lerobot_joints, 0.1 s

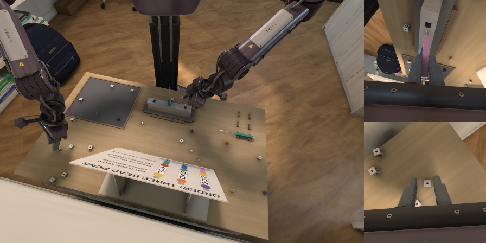R joints 79 64 -116 85 -43 -31 -20, 509 -491 118, 31 -39 -87, -78 -62 0, 28. L joints 83 38 -108 98 -53 23 46, 392 45 198, -32 -48 -81, 93 -31 -18, 11. Torso joints 736. Base. Camera 835 -51 786, -49 11 -86, 12 99 5
{"right_j1.pos": 78.6, "right_j2.pos": 64.0, "right_j3.pos": -116.5, "right_j4.pos": 85.1, "right_j5.pos": -43.1, "right_j6.pos": -30.7, "right_j7.pos": -19.7, "right_grip.pos": 25, "left_j1.pos": 82.8, "left_j2.pos": 38.2, "left_j3.pos": -107.9, "left_j4.pos": 98.1, "left_j5.pos": -52.6, "left_j6.pos": 23.1, "left_j7.pos": 45.9, "left_grip.pos": 10, "t1.pos": 736.2, "forward.pos": 0.0, "left.pos": 0.0, "turn_left.pos": 0.0}

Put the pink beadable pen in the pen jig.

{"right_j1.pos": 78.6, "right_j2.pos": 64.0, "right_j3.pos": -116.5, "right_j4.pos": 85.1, "right_j5.pos": -43.2, "right_j6.pos": -30.7, "right_j7.pos": -19.7, "right_grip.pos": 25, "left_j1.pos": 82.3, "left_j2.pos": 38.4, "left_j3.pos": -108.2, "left_j4.pos": 98.0, "left_j5.pos": -52.3, "left_j6.pos": 22.9, "left_j7.pos": 45.4, "left_grip.pos": 0, "t1.pos": 736.2, "forward.pos": 0.1, "left.pos": 0.1, "turn_left.pos": 0.0}
